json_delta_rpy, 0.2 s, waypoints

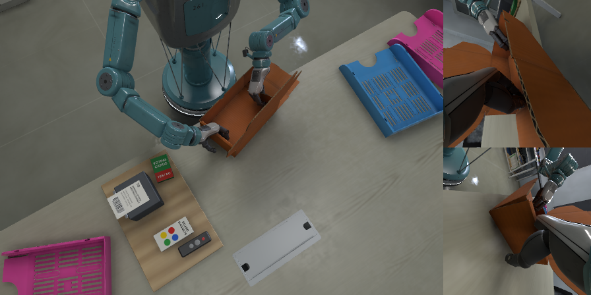R 599 -240 772, 44 16 -88, -27 96 4, 34, tips 15 23 124, 21 71 125, 4 71 126. L 539 2 768, 44 19 -88, -52 85 -7, 0, tips 13 -39 124, 19 -50 124, 3 -53 125. Base. Camera 902 -425 1744, -28 18 -94, 55 84 0

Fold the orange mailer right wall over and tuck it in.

{"right": {"position": {"x": 1.5, "y": -0.7, "z": -16.0}, "rotation": {"roll": -0.7, "pitch": -1.4, "yaw": 0.0}, "grip": 0.42, "thumb": {"thumb_x": 0.0, "thumb_y": -5.0, "thumb_z": 0.0}, "index": {"index_x": 0.0, "index_y": 5.0, "index_z": 0.0}, "middle": {"middle_x": 0.0, "middle_y": 5.0, "middle_z": 0.0}}, "left": {"position": {"x": 1.2, "y": 0.6, "z": -9.8}, "rotation": {"roll": 0.5, "pitch": 0.8, "yaw": 0.0}, "thumb": {"thumb_x": 6.2, "thumb_y": -29.8, "thumb_z": -14.1}, "index": {"index_x": 0.6, "index_y": 16.1, "index_z": -8.4}, "middle": {"middle_x": 1.5, "middle_y": 11.1, "middle_z": -5.8}}}
